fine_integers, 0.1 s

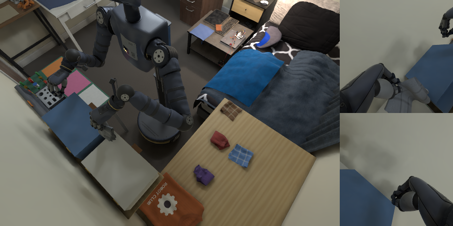R 551 -105 502, 55 15 -82, 79 21 57, 0, tips 15 42 124, 22 52 126, 4 50 125, -13 51 122, -28 53 109. L 503 214 548, 33 -10 -94, -89 30 -34, 0, tips 16 -38 125, 22 -52 126, 2 -52 126, -13 -47 121, -28 -49 109. Base. Camera 501 691 1310, -30 -32 -90, -68 73 -3
55097,-10503,50185,16391,21340,6727,0,1450,4243,12422,2179,5179,12604,422,5026,12521,-1292,5150,12164,-2803,5316,10880,50327,21440,54847,-17014,23546,-4087,0,1574,-3796,12538,2198,-5175,12610,168,-5157,12551,-1272,-4749,12124,-2800,-4896,10949,0,0,0

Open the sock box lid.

55106,-10498,50183,16392,21342,6724,0,1518,4553,12314,2091,4878,12506,406,4918,12499,-1293,5216,12166,-2795,5311,10881,50323,21433,54852,-16999,23574,-4070,0,1990,-7589,10589,1835,-3049,11569,439,-4115,11987,-1269,-4732,12116,-2754,-4940,10947,15,0,-1
